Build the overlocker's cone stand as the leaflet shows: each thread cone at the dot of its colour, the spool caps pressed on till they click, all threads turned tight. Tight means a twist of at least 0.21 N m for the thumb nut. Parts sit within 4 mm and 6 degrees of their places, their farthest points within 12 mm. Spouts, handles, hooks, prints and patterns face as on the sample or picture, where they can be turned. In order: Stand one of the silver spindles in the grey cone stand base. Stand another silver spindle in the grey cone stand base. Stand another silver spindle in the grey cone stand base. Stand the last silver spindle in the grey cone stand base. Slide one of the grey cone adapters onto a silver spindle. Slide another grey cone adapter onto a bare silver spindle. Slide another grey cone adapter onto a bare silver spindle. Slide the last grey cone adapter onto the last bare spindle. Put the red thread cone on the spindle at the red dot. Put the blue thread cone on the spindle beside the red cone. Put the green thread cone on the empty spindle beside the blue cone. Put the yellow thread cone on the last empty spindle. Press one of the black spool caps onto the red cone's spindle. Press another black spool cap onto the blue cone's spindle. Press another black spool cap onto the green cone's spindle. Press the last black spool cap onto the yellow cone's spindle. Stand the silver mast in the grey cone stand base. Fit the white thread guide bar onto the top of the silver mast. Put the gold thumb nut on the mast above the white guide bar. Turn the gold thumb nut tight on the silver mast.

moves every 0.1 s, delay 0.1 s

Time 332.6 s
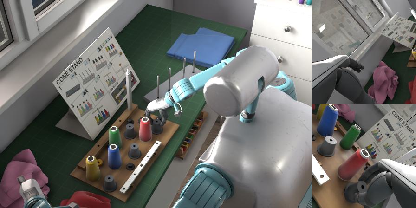C543 R507811554500600500404500528027t515524624i524566625m506566625e597749575 L418759424481593531553536423096t515512623i521394624m504394625e487768366

R500480500t501519495i499490497m499491496
R500480500e500487503
R500485500m499491497
R500492500
R500498500
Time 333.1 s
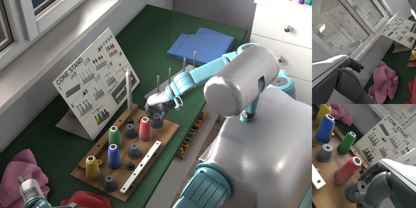C543 R507803554500600500404500528025t515525624i524565625m506566625e597744576 L418758424481593531553536423096t515512623i521394624m504394625e487768366

hold
hold
R501490504
R503479509500501500500
R508469521500506500500
R512466532500510500500
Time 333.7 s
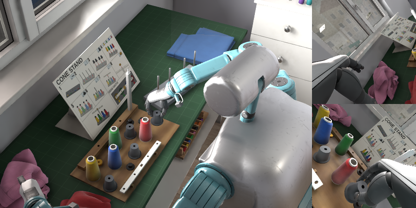C543 R507799556500600500404500529025t515525624i524565625m506566625e598742577 L418759424481593531553536423096t515512623i521394624m504394625e487768366

R515466541500512500500
R517470546500513500500
R518474548500513500500
R518476549500513499500
R518478550500513499500e516488500
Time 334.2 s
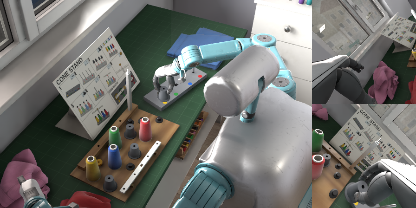C543 R515783576499600500412499548025t515525624i524565625m506566625e609735579 L418759424481593531553537423096t515512623i521394624m504394625e487768366

R518480551500513500500e514488500
R519483552500513500500
R519485552500513500500
R519486552501513500500
R519487552501513500500
